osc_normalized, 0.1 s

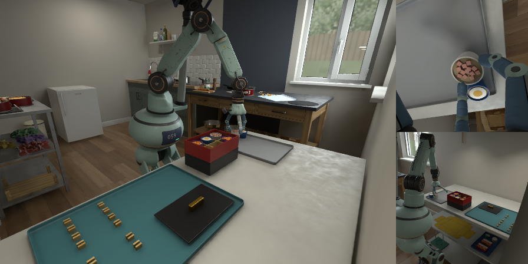R 351 213 855, 4 -4 -100, -67 74 -6, 106, tips 0 -111 126, 31 19 148, -31 18 147. Base. Camera 882 -679 1194, -64 69 -33, 73 68 0

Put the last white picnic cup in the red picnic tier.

[0.018, -0.065, 0.105, 0.000, 0.000, 0.000, -0.29, 0.000, 0.000, 0.000, 0.000, 0.000, 0.000, 0.000, 0.000, 0.000, 0.000, 0.000, 0.000]
